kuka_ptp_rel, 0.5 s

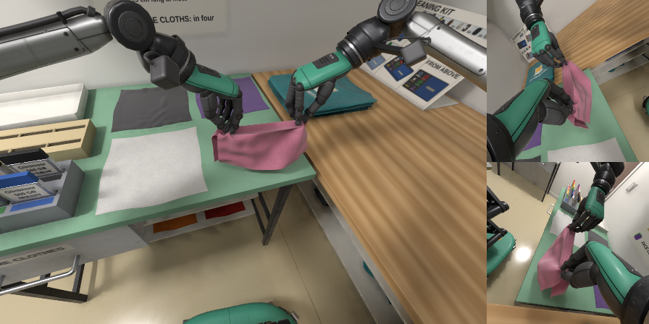R joints 89 63 -66 95 119 -80 -53, 505 -213 949, -4 7 -100, 9 99 7, 0, tips 15 38 125, 22 52 126, 3 49 125, -13 47 122, -28 49 110. L joints 103 34 -84 101 101 -57 -10, 493 -41 947, -3 -6 -100, -26 96 -5, 0, tips 17 -49 120, 21 -59 126, 4 -54 125, -12 -50 122, -28 -52 110. Torso joints 178. Base. Head -10 38. Camera 174 -15 1217, 63 -14 -77, -17 -98 4

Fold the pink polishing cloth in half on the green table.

R: PTP_REL {A1 -1.61, A2 -2.69, A3 -0.68, A4 -3.87, A5 -1.45, A6 0.94, A7 -2.49}
L: PTP_REL {A1 -2.37, A2 -1.16, A3 -0.54, A4 -3.51, A5 -0.50, A6 1.03, A7 -3.33}
